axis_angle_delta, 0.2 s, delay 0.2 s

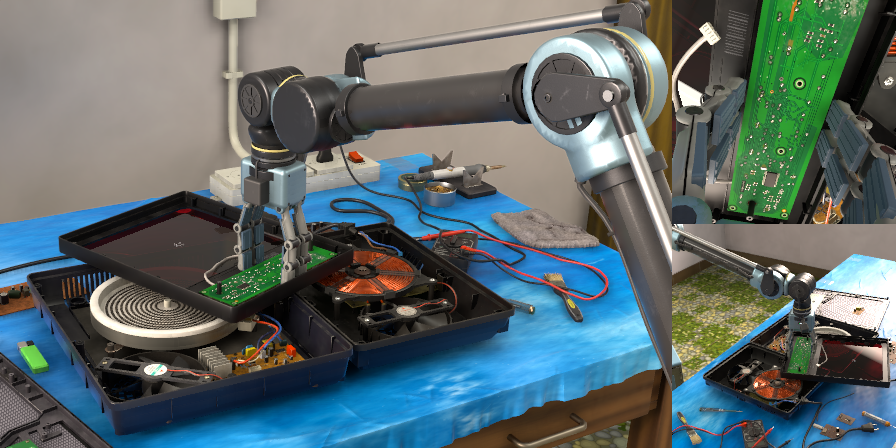R 857 532 91, 0 -1 -100, -59 -81 1, 69. Camera -644 451 772, 92 -1 -38, 1 -100 4

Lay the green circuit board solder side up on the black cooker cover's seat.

position: 0.0 0.0 4.6
